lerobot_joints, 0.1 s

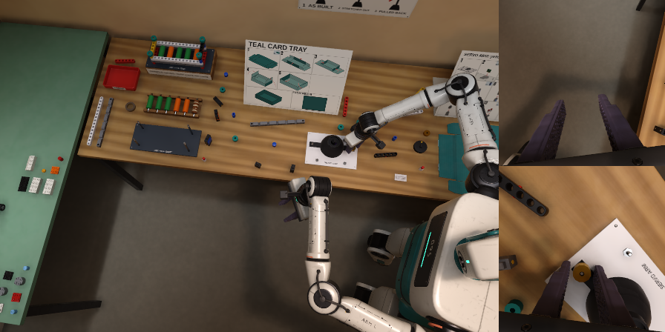R joints 73 71 -108 100 -103 58 70, 382 -403 25, 0 0 -100, 58 81 0, 35. L joints 79 -1 -78 72 56 -103 -75, 543 -4 225, 27 21 -94, 62 -78 0, 50. Torso joints 384. Base. Camera 512 253 1524, 15 -27 -95, -92 -38 -4
{"right_j1.pos": 73.4, "right_j2.pos": 70.8, "right_j3.pos": -108.4, "right_j4.pos": 100.3, "right_j5.pos": -103.2, "right_j6.pos": 57.8, "right_j7.pos": 70.0, "right_grip.pos": 27, "left_j1.pos": 78.9, "left_j2.pos": -0.9, "left_j3.pos": -77.9, "left_j4.pos": 71.5, "left_j5.pos": 56.1, "left_j6.pos": -103.4, "left_j7.pos": -75.0, "left_grip.pos": 39, "t1.pos": 383.7, "forward.pos": 0.0, "left.pos": 0.0, "turn_left.pos": 0.0}

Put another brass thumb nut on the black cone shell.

{"right_j1.pos": 73.7, "right_j2.pos": 71.2, "right_j3.pos": -108.2, "right_j4.pos": 100.8, "right_j5.pos": -103.1, "right_j6.pos": 58.3, "right_j7.pos": 69.9, "right_grip.pos": 32, "left_j1.pos": 78.8, "left_j2.pos": -0.9, "left_j3.pos": -77.9, "left_j4.pos": 71.6, "left_j5.pos": 56.1, "left_j6.pos": -103.4, "left_j7.pos": -75.0, "left_grip.pos": 39, "t1.pos": 383.7, "forward.pos": 0.1, "left.pos": 0.0, "turn_left.pos": 0.0}
